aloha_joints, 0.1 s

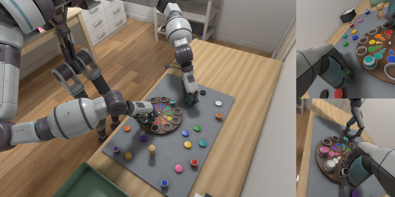R joints 52 50 -61 116 54 -54 2, 565 -95 58, 1 0 -100, 57 82 0, 23, tips 21 33 153, 30 76 155, 6 77 154. L joints 70 50 -80 101 50 -44 25, 687 155 40, 0 0 -100, -82 57 0, 28, tips 21 -33 154, 30 -81 155, 6 -81 155. Torso joints 535. Base. Camera 930 -486 846, -42 50 -76, 82 56 -8
[1.225, 0.874, -1.393, 1.769, 0.877, -0.761, 0.439, 0.24, 0.021, -0.033, 0.154, 0.030, -0.081, 0.155, 0.006, -0.081, 0.155, 0.904, 0.866, -1.058, 2.016, 0.944, -0.937, 0.038, 0.19, 0.021, 0.033, 0.153, 0.030, 0.076, 0.155, 0.006, 0.077, 0.154, 0.535, 0.000, 0.000, 0.000]

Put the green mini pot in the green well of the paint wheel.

[1.224, 0.875, -1.392, 1.768, 0.877, -0.760, 0.437, 0.09, 0.021, -0.035, 0.153, 0.030, -0.077, 0.155, 0.006, -0.075, 0.155, 0.900, 0.864, -1.060, 2.010, 0.941, -0.932, 0.034, 0.07, 0.024, 0.050, 0.149, 0.029, 0.063, 0.151, 0.006, 0.074, 0.154, 0.535, 0.000, 0.000, 0.000]
